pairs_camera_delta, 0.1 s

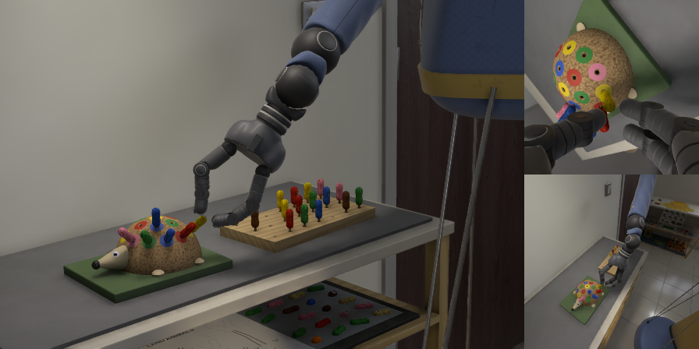R -89 61 1531, -57 82 -3, 82 57 -7, 16, tips 0 -18 177, 15 18 179, -15 23 178. Base. Camera 1357, -3 -97 -25

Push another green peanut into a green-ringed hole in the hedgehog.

position x=+35 y=-24 z=+8 rotation rx=-0.9 ry=+1.3 rz=-5.7 grip=+1 thumb thumb_x=+0 thumb_y=-3 thumb_z=+0 index index_x=+0 index_y=+1 index_z=-1 middle middle_x=+0 middle_y=-4 middle_z=+0 | base forward=+0 left=+0 turn_left=+0.0
